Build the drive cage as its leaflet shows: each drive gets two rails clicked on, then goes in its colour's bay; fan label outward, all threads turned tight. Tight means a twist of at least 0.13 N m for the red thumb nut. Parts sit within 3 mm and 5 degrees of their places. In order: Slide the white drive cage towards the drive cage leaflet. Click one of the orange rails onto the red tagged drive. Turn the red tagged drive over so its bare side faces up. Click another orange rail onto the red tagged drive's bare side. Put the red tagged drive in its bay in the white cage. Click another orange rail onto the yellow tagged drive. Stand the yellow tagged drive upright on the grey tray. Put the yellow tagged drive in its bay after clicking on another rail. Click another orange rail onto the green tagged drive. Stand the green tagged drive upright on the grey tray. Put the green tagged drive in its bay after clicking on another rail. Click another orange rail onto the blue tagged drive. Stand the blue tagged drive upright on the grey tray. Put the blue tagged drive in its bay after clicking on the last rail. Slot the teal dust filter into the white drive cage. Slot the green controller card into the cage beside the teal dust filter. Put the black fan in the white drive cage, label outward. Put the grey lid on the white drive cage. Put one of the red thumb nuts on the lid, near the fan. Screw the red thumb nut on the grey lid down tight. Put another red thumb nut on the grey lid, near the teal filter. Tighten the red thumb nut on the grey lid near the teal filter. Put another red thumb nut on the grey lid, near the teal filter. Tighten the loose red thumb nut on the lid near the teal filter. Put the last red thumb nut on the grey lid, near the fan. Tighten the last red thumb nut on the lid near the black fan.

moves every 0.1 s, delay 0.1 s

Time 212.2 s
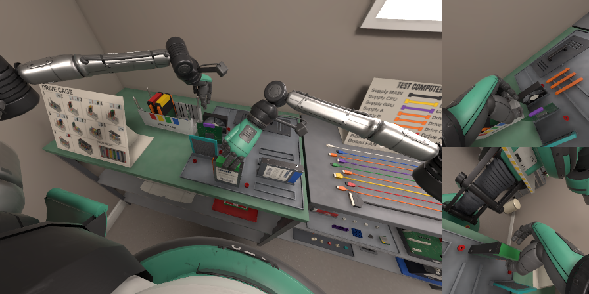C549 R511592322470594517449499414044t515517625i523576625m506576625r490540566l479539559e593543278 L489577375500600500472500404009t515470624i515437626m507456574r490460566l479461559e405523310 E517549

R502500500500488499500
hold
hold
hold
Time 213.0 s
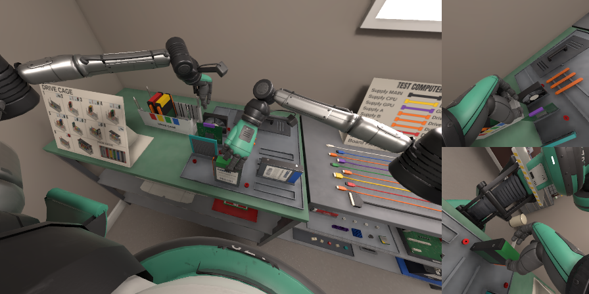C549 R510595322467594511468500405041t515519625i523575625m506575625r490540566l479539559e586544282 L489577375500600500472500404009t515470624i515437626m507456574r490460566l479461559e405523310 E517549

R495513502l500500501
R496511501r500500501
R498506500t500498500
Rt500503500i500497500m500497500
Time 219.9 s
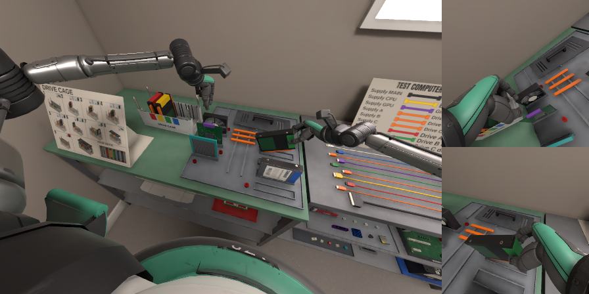C549 R574607356444581517529500596020t513529624i524563625m506565626r490543556l478541551e619545248 L492578375500600500472500404009t515470624i515437626m507456574r490460566l479461559e407523311 E517549

R515519497503500512500 L547515499
R511515498503500510500 L551517498e543503520
R508513498502500508500t506525491i499490497m499486494 L551518498
R506511498502500506500 L547523498501501500500
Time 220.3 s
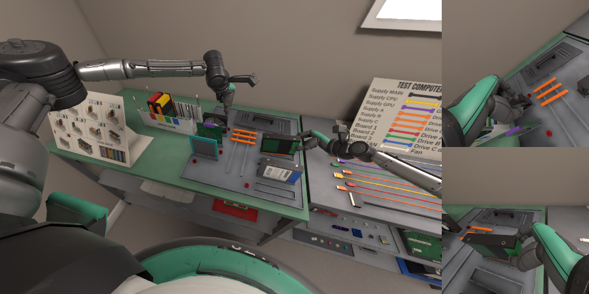C549 R580614354432571520529501596020t513529624i524563625m506565626r490543556l478541551e618553243 L510584374500600500472500404009t515470624i515437626m507456574r490460566l479461559e422525319 E517549

R505509498502501505500 L541531498
R503504499501501503500 L530540499
R501500500 L518548499e525521502
L507553500e518522500
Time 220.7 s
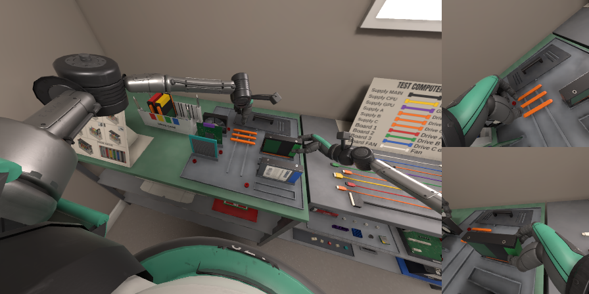C549 R582618354427564523530501595020t514529624i524564625m506565626r490543556l478541551e616560241 L529600374500600500471500404009t515470624i515437626m507456574r490460566l479461559e439532323 E517549

L501552500501500500500e512524498
L498545499e508522497
L498531500
L498516501
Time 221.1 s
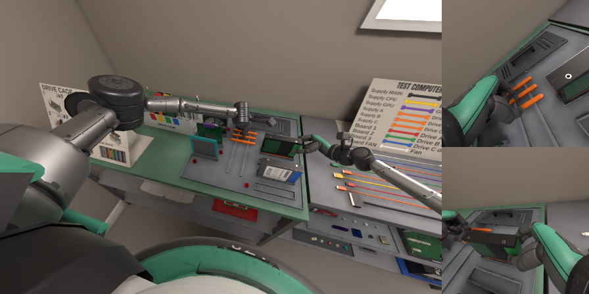C549 R582618354427565522530501595020t514529624i524564625m506565626r490543556l478541551e616560241 L530621373499600500471500404009t515470624i515437626m507456574r490460566l479461559e446542323 E517549

hold
hold
hold
hold
L500506499
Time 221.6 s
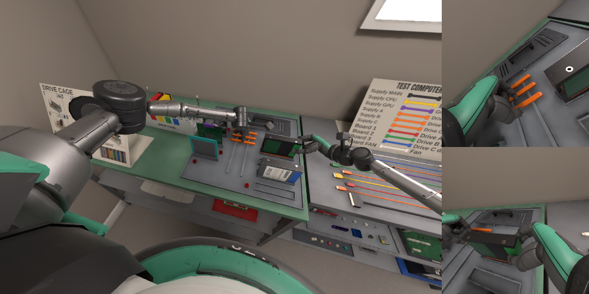C549 R582618354427564523530501595020t514529624i524564625m506565626r490543556l478541551e616560241 L530623374500600501471500404009t515470624i515437626m507456574r490460566l479461559e446544322 E517549

L499513499499499500500
L499514499
L500511500
L500506500
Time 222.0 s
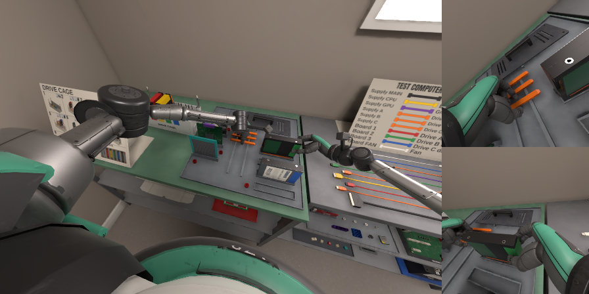C549 R582618354427565523530501595020t514529624i524564625m506565626r490543556l478541551e616560241 L529628373500600500472500404009t515470624i515437626m507456574r490460566l479461559e447546322 E517549

Rt506526491i498489497 Lt500497500i500503500
L500499500500501500500t500495500i501505500
Lt500495500i501506500
Lt500495500i501506500
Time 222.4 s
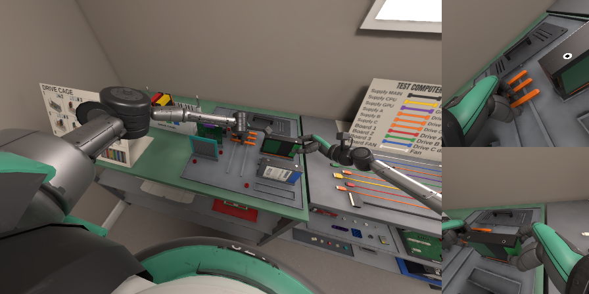C549 R582618354427565523530501595020t515529624i524564625m506565626r490543556l478541551e616560241 L530629373500600499471499404004t515467624i516440626m507456574r490460566l479461559e448547322 E517549

L500500500500499500500t500497500
Lt500496498i500505498
L500499500t501491497i501508497m500500497r500500497l500499498
L500491500t501488496i502511496
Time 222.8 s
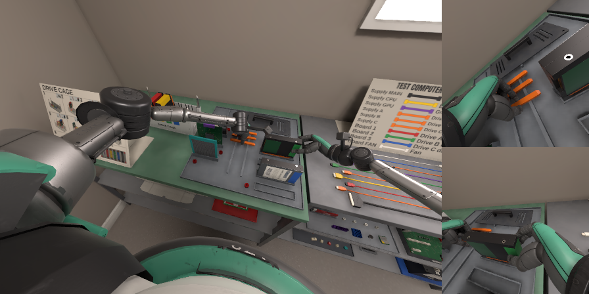C549 R582618354427565523530501595020t515529624i524564625m506565626r490543556l478541551e616560241 L530629374500600499472499404002t515466625i516442626m507456574r490460566l479461559e448547322 E517549

L500481500m500500497r500500497l501500497
L499469500t501488496i502511496m500500497r500500497l501500498e492483504
L498460500m500500497r500500497l501500498e489478504
L498452500m500500497r500500497l500500498e487476503
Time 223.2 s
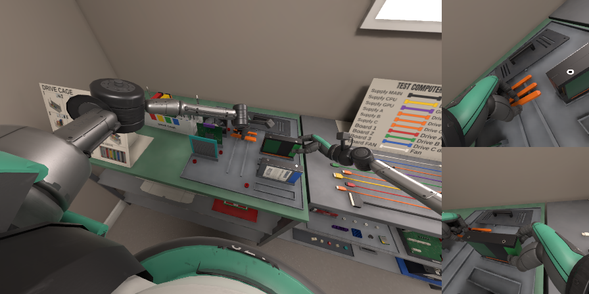C549 R582618354427564522530501595020t515529624i524564625m506565626r490543556l478541551e616560241 L529619374500600500472500404000t515464624i516443626m507456570r490460562l479461556e446543322 E517549

L499448501e489475502
L504448498i501512496m500500497r500500497l500500498e496476502
L513453493e505479502
L528472486e520488502
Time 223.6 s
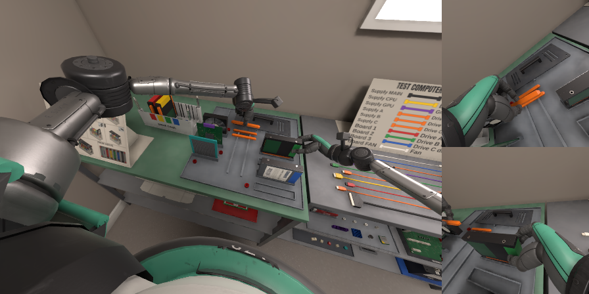C549 R582618354427565522530501595020t515529624i524564625m506565626r490543556l478541551e616560241 L530598373500600500472500404000t515464624i516442626m507456567r491460559l479461554e442533324 E517549

L543490480498500501500m500500497r499499498l500499498e536497501
L549500478e544503499
L549504477499500500500e544505496
L548508478499500500500e545507492
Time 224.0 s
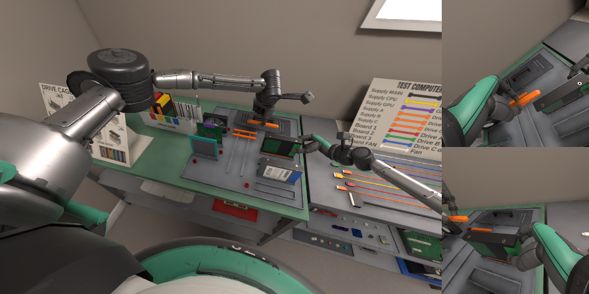C549 R582618354427564523530501595020t515529624i524564625m506565626r490543556l478541551e616560241 L548593364499600498472497404000t515464624i516442626m507456564r490459557l479460552e455530324 E517549

L546512481m500499499r500498499l500499499e547509489
L537513486e536509488
L525511491e527508491
L513506496
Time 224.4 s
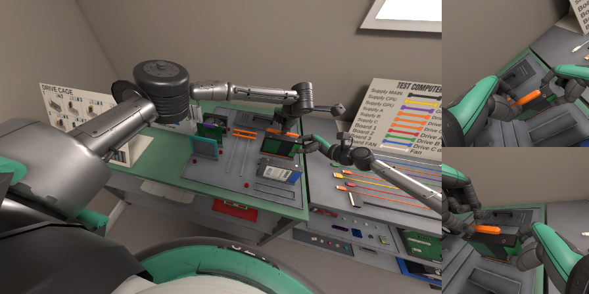C549 R582618354427564522530501595020t515529624i524564625m506565626r490543556l478541551e616560241 L565598356498600496472496404001t515464624i516442626m507455563r490457556l478459551e473534319 E517549

hold
hold
hold
hold
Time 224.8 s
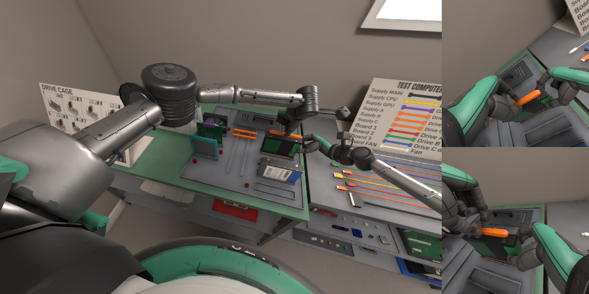C549 R582618354427565523530501595020t516529624i524564625m506565626r490543556l478541551e616560241 L568599356499600497472497404001t515464624i516442626m507455563r490457556l478459551e477534318 E517549

L498503497501497499500
L497507495502495499500
L498508496
L499506498500499500500
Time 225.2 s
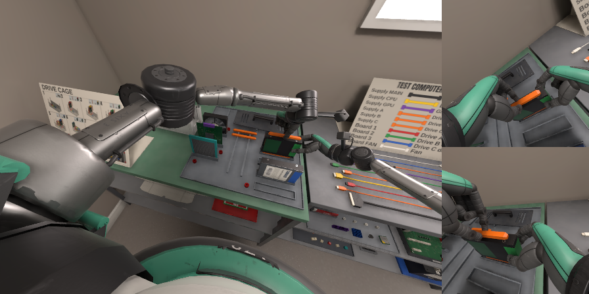C549 R582618354427564522530501595020t516529624i524564625m506565626r490543556l478541551e616560241 L567601355500600498476498403001t515464624i516442626m507455563r490457556l478459551e476535318 E517549

hold
hold
L500500500
Lt501492498i501509497
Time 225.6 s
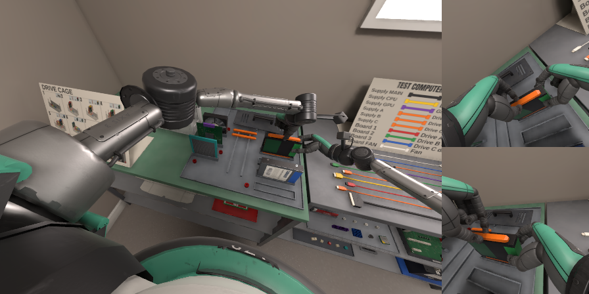C549 R582618354427564523530501595020t516529624i524564625m506565626r490543556l478541551e616560241 L567602354500600498477498403001t515464624i516443626m507455563r490457556l478459551e477536318 E517549

Lt500497499i500503499
L500500500500501500500t500501500i500499500
L500500500500500500500t500501500i500498500
L499499500t500501500i500498500
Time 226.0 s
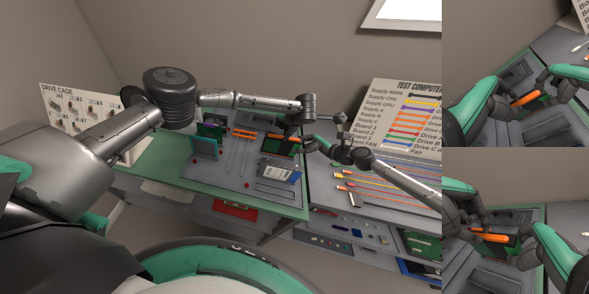C549 R582618354427564522530501595020t516529624i524564625m506565626r490543556l478541551e616560241 L567602355500600498476498403003t515466624i516442626m507455563r490457556l478459551e477536318 E517549

L499493498t500502500i499498500
L499489498t501500500i500504500m499502511r500502510l501502509
L500492499i501506500
L500497499500501500500i501507500
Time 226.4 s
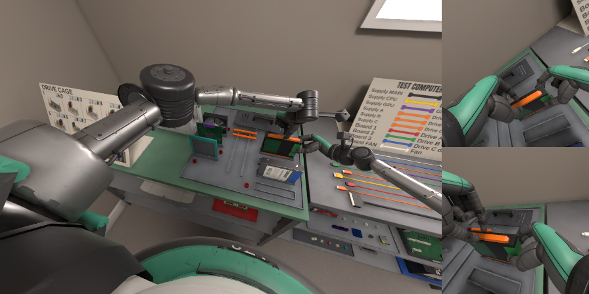C549 R582618354427565522530501595020t516529624i524564625m506565626r490543556l478541551e616560241 L566600354500600498477499403004t515467624i516441626m506457568r490459561l479460555e476535318 E517549

Li501507499
Rt504525491m500486493 L500499500500499500500t500495499i501505498
Lt499498500i500503499
L500500500t500496500
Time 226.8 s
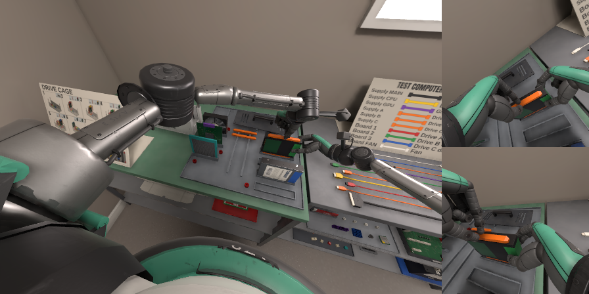C549 R582618354427565522530501595020t515529624i524564625m506564626r490543556l478541551e616560241 L567599354500600498477498403000t515465624i517450625m506457574r490459566l479461559e476535318 E517549

L500504500t500497501
L500507500t500496500
L500508499t500495500
L499508499t500497499
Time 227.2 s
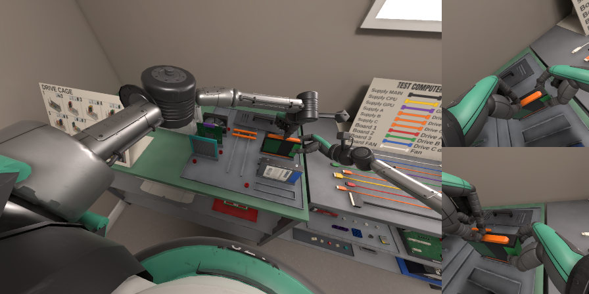C549 R582618354427565522530501595020t515529624i524564625m506564625r490543556l478541551e616560241 L567601354500600499477499403000t515462625i517449625m506457574r490459566l479461559e476535318 E517549

L499511499t501493498i501504499m500500499r500500499l500500499
L499513500t501489496i501507497m500500497r500500497l500500497
L500515500t501487496i501507497
L500517501t501486495i501507497m501500497r500500497
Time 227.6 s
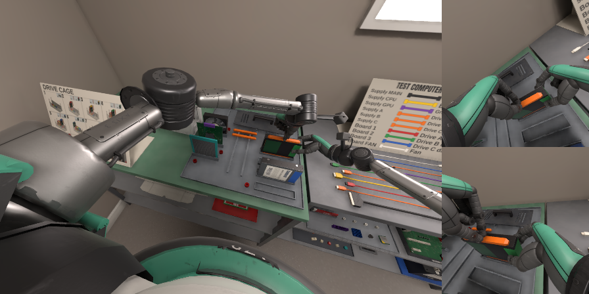C549 R582618354427565523530500595020t514529624i524563625m506564625r490543556l478541551e616560241 L567602354501600499477499403000t515463625i517452624m506456572r490459564l479461558e477536319 E517549

Lm501500497r500500497l501499498
Rt507526490i498490497 L500514500l501500498
L500505501t501491497i500500499m500500499r500500499l501500499
L501494501t500500499i499491501m499500503r500500502l500500502e500493501
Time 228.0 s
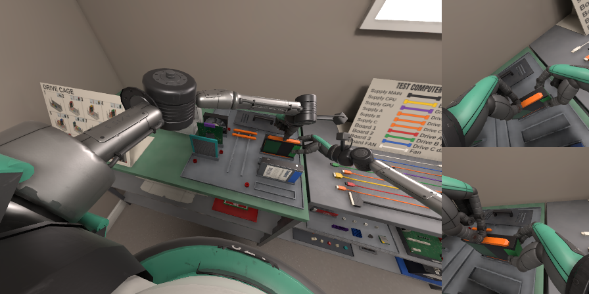C549 R582618354427565523530500595020t514528624i524563625m506564625r490543556l478541551e617560242 L567602355501600499477499403000t515464625i517453624m507456569r490459561l479460555e477537319 E517549

L501484502t500507500i498485501m499500505l500501504e499488501
L500477500i498487501m500500505e498487502
L499482499m500500502r500500502l500500502
Lt500503500m500500501r500500502l500500501
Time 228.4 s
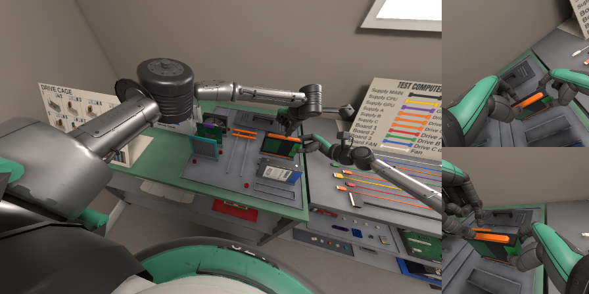C549 R582617354427564522530501595020t516529624i524564625m506564625r490543556l478541551e616559241 L567595354500600498477498403006t515468624i515439625m506456574r490459563l479461559e476532318 E517549

Lr500500502
Lr500500502
hold
hold
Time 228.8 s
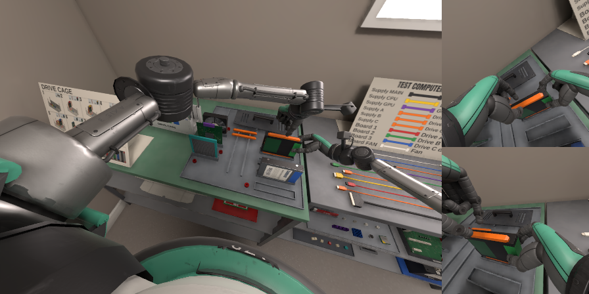C549 R582617354427564523530501595020t517529624i524564625m506564625r490543556l478541551e616559240 L567595354500600498477498403009t515470624i515437625m506456574r490460566l479461559e476532318 E517549

L490497502
R499498499t503525491 L479494505
R497490500500500498500 L463489511
R493481501500499497500 L450485514e450489511
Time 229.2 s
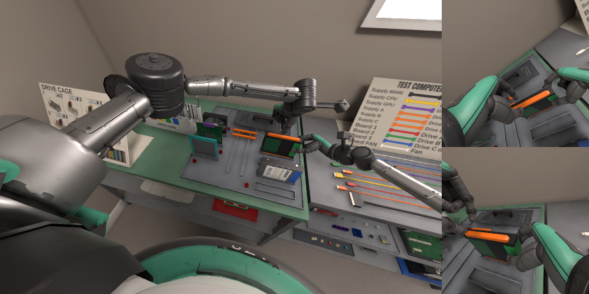C549 R581617354427565522530501595020t517529624i524564625m506564625r490543556l478541551e616559241 L560593356500600499477499403009t515470624i515437625m506456574r490460566l479461559e471531320 E517549

R488473502499499494500 L444481515500501500500e444486508
R484469503497500492500 L444477514500502500500e445486504
R481471503496500490500e506462515 L449473511499504500500e448487500
R479473504496500488500e502467517 L456468509499506500500e453486494
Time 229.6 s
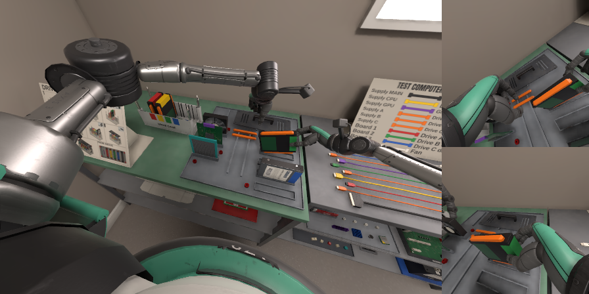C549 R576607355434572520529500596020t517529624i523565625m506563624r490543556l478541551e620549243 L537584363501600499475499403009t515470624i515437625m506456574r490460566l479461559e449526324 E517549

R475474507497500486500t501526490i498488496m500489495e497476518 L463462508500507501500e460484493
R472479507496500485500e492486522 L467462505500508501500e466486493
R469481508496500484500e488489526 L472457504500510500500e470486490
R469484508495500483500e483490531 L475455503500511500500e473487491
